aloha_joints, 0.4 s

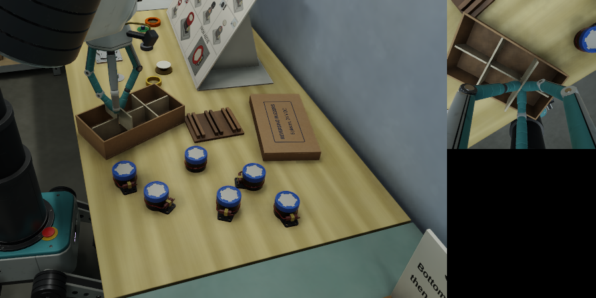R joints 68 49 -97 123 -115 79 44, 314 -129 69, 0 0 -100, -83 -55 0, 0, tips 0 -7 199, 3 3 199, -4 3 199. Torso joints 461. Base. Camera 370 -902 624, 16 74 -66, 98 -16 6
[1.192, 0.857, -1.696, 2.153, -2.013, 1.375, 0.769, 0.00, 0.000, -0.007, 0.199, 0.003, 0.003, 0.199, -0.004, 0.003, 0.199, 0.461, 0.000, 0.000, 0.000]

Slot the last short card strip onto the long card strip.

[1.187, 0.849, -1.725, 2.133, -2.033, 1.347, 0.770, 0.13, 0.000, 0.011, 0.191, -0.018, -0.010, 0.187, 0.019, -0.011, 0.187, 0.461, 0.000, 0.000, 0.000]
